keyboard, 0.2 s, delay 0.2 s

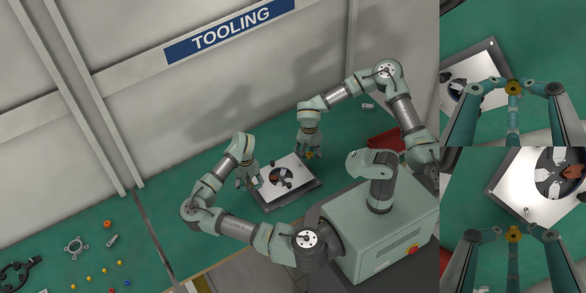R 119 1447 1124, 0 100 0, -59 0 80, 24, tips 0 -19 146, 18 10 147, -18 11 147. L -114 1448 1010, 0 100 0, -83 0 -56, 24, tips 0 21 146, 17 -10 146, -18 -10 146. Base. Camera 1535, -12 76 64, 99 16 0

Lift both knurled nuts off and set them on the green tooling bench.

R> d6 f27 w2 e14 x15 index 2 1 1 L> a4 f27 s2 e14 x15
